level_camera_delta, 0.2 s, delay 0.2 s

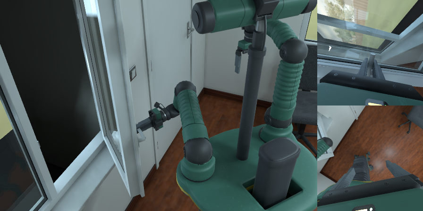R 380 869 1381, 0 100 0, 89 0 45, 110. L -178 1148 1273, -87 12 -49, 11 99 5, 17. Base. Camera 2314, -3 62 79, 100 5 0

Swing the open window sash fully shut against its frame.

R501500499500500500500 L477499488500506500483 B500500500
